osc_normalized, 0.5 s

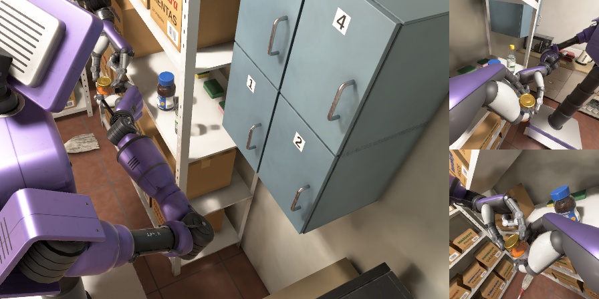R 414 471 73, -31 87 -38, 94 34 0, 64, tips 26 36 217, 42 125 219, 11 126 219, -18 74 98, -39 73 89. L 415 487 132, -52 -45 -72, -65 76 0, 31, tips 27 -43 218, 27 -123 219, 11 -79 110, -17 -75 98, -39 -73 89. Camera 72 -918 1320, 39 55 -74, 88 -47 11

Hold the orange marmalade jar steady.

[-0.002, -0.002, 0.002, -0.002, 0.002, -0.003, 0.42, 0.000, 0.000, 0.000, 0.000, 0.000, 0.000, 0.000, 0.000, 0.000, 0.000, 0.000, 0.000, 0.000, 0.000, 0.000, -0.004, -0.002, -0.002, -0.001, 0.006, 0.028, 0.55, -0.016, 0.198, 0.042, -0.024, -0.194, 0.042, 0.000, 0.000, 0.000, 0.000, 0.000, 0.000, 0.000, 0.000, 0.000]
